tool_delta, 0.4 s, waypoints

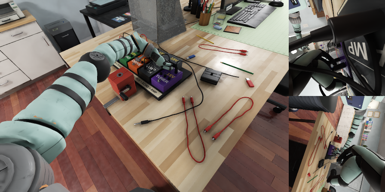R 477 214 42, 13 65 75, -99 0 17, 14, tips 14 21 90, 14 58 92, 5 37 62. L 87 406 528, 77 58 27, -33 0 94, 13, tips 14 -22 90, 14 -59 91, 6 -37 56. Base. Head 28 38. Camera 484, -8 76 64, 99 11 0

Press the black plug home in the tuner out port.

R500500501500500500499t500500500i500500500m500500500 L498500493500500500499t500501500i500502500m500502507 B500500500
